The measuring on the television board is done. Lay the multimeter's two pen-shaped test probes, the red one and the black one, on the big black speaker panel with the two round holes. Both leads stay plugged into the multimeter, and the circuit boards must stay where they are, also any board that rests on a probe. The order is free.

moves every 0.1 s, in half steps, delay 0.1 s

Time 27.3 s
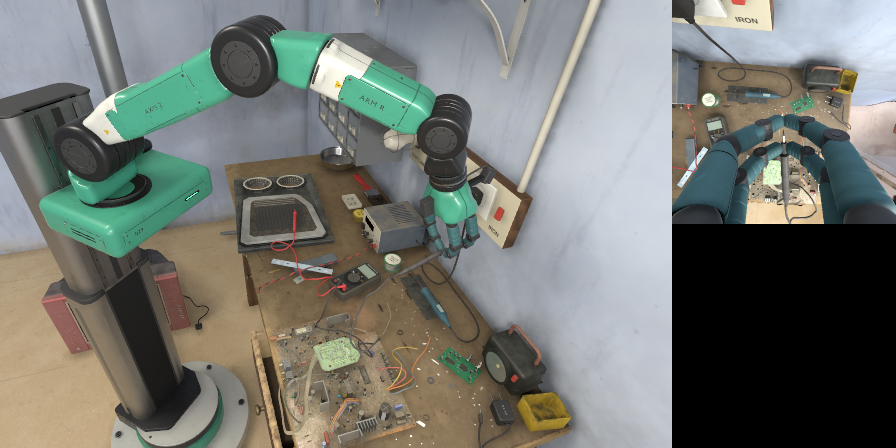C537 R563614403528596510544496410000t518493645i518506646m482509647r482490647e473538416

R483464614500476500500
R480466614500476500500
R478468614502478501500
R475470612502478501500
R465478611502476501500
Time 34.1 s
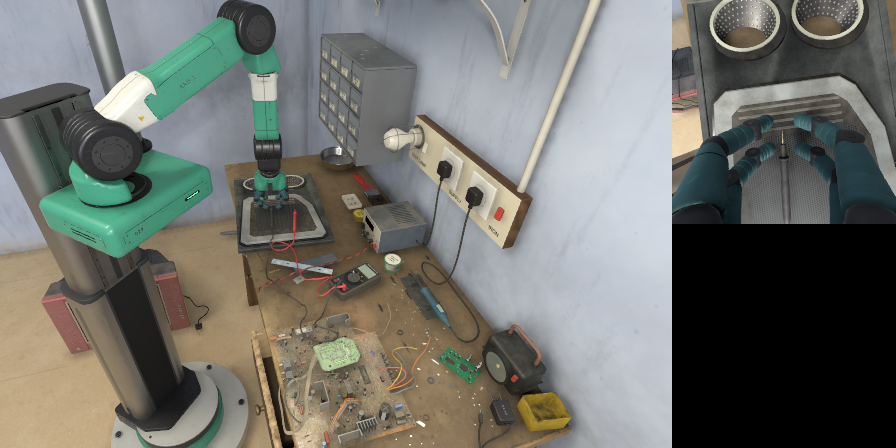C537 R460681523496594533599501512021t518482646i518519647m482520646r482483647e455548495

R501468496i500499500m500497500
R502460488t500501500
R503448481i500499500
R502436476503500500500i500499500
R502428473504500501500
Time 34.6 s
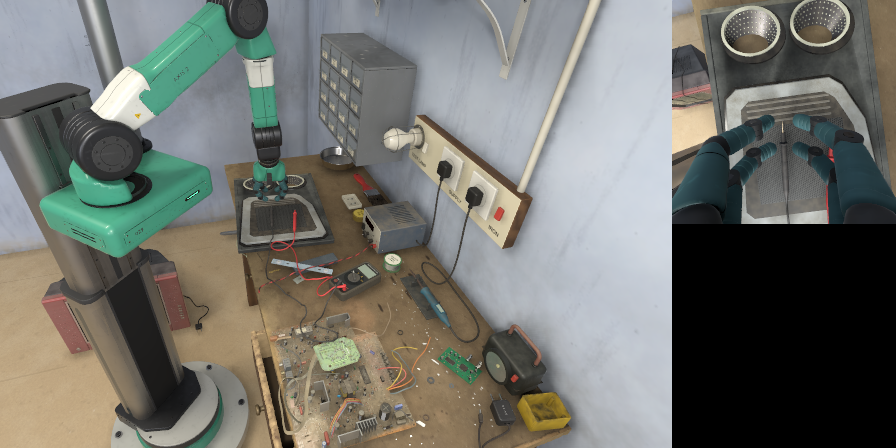C537 R460670520497595532599500512019t518483646i518518647m482517646r482483647e451537489

R502442476
R502468486
R501492496500500500500
hold
hold
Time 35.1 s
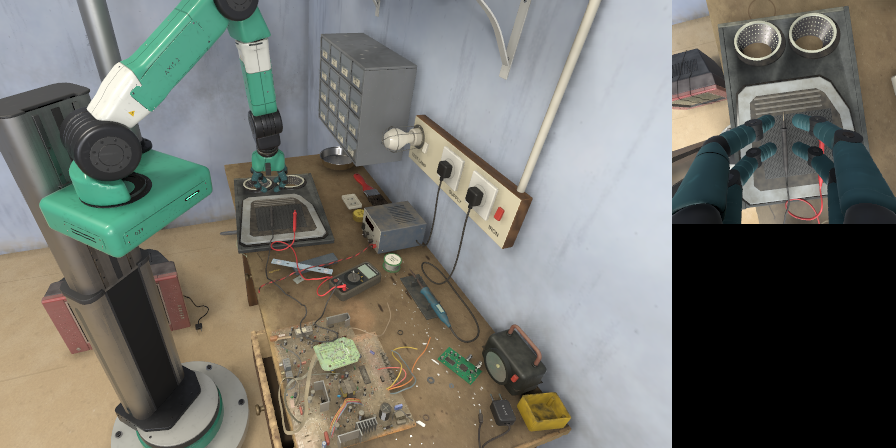C537 R460663516496594534599500512019t518483646i518517647m482517646r482483647e449530484

hold
hold
hold
hold
hold
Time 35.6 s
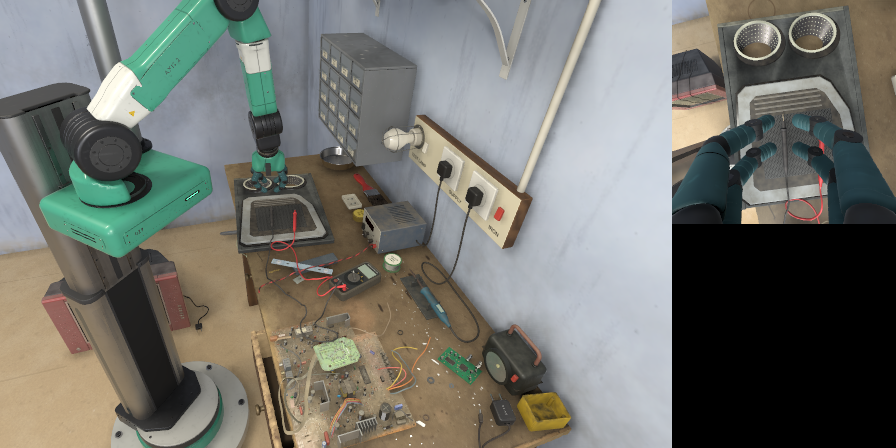C537 R460663516496594534599500512019t518483646i518517647m482517646r482483647e450530484

hold
hold
hold
hold
hold
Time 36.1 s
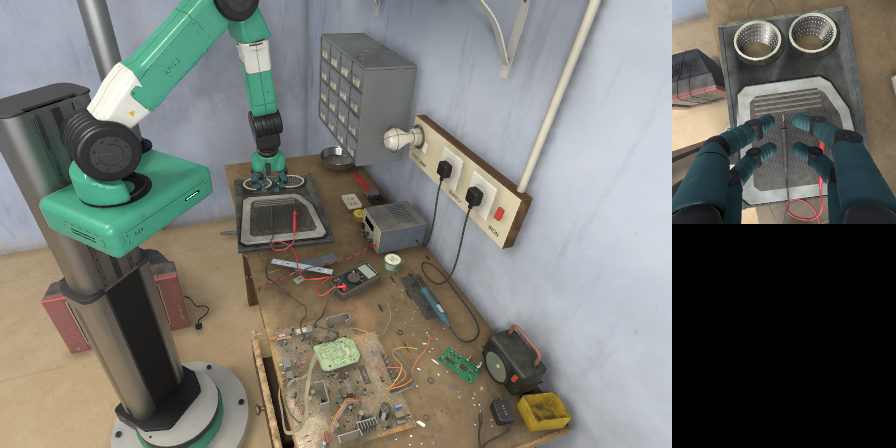C537 R460663516496594534599500512019t518483646i518517647m482517646r482483647e450530484

done
